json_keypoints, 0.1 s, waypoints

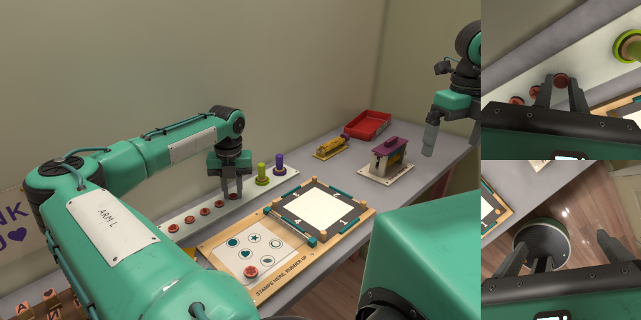R 465 -274 177, 0 0 -100, 0 -100 0, 110. L 662 175 24, 0 0 -100, -27 -96 0, 25. Camera 2 282 518, 84 -17 -51, -24 -97 -7
{"right": {"points": [465.2, -274.5, 297.3, 465.0, -209.4, 177.3, 464.9, -339.4, 177.2]}, "left": {"points": [662.3, 174.3, 143.7, 656.0, 153.4, 23.6, 668.2, 196.2, 23.8]}}

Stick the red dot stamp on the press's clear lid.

{"right": {"points": [464.8, -274.5, 297.3, 464.7, -209.4, 177.3, 464.6, -339.4, 177.3]}, "left": {"points": [660.3, 175.0, 157.5, 654.6, 155.2, 37.4, 666.1, 195.5, 37.5]}}
